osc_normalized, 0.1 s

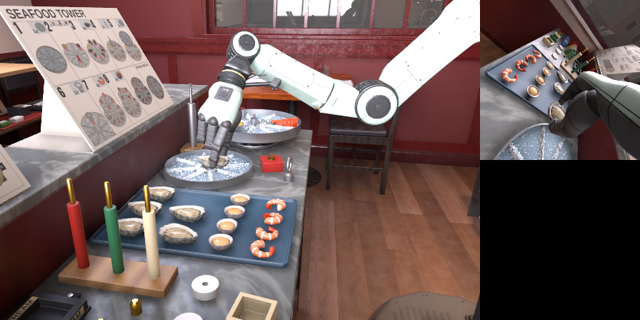R 692 243 94, 18 2 -98, 3 100 2, 26, tips 20 24 149, 19 86 150, 8 52 78, -13 50 70. Base. Camera 447 1031 404, 22 -91 -36, -97 -24 0

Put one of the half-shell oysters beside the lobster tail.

[-0.044, -0.159, 0.032, 0.001, 0.000, -0.050, 0.82, 0.000, 0.000, 0.000, 0.000, 0.000, 0.000, 0.000, 0.000, 0.000, 0.000, 0.000, 0.000, 0.000, 0.000, 0.000]
